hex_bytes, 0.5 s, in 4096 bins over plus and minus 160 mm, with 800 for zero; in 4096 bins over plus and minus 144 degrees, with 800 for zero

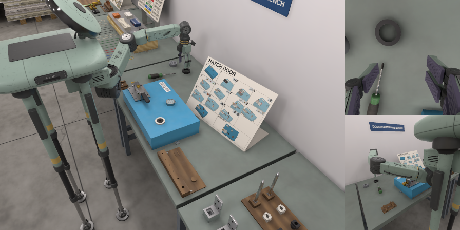R 75 938 1575, -1 100 -1, 55 -1 -84, 75. Base. Camera 1042, 0 67 74, 100 0 0

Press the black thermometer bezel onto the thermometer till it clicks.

9E9658A057FF7FF78E5EF800800800
